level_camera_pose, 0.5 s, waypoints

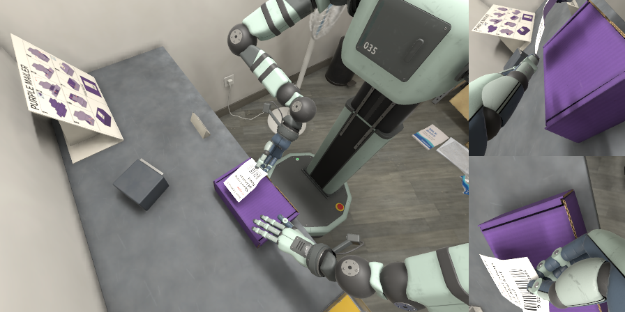R 72 587 308, -61 13 -78, 0 99 17, 0, tips 13 35 104, 17 44 105, 4 42 105, -11 39 102. L 130 623 105, -15 98 11, 79 19 -59, 25, tips 47 -87 62, 23 -121 81, 4 -129 86, -15 -121 82. Base. Camera 1510, 0 86 50, 100 0 0
R518647327439513422500599517000t500500500i500500500m500500500r500500500 L533656276485598511579519441025t500500500i500500500m500500500r500500500 B500500500

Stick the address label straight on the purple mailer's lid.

R522647322438514423500598517000t499511496i500493497m500497499r501499499 L533656276485598512579519441025i500501501
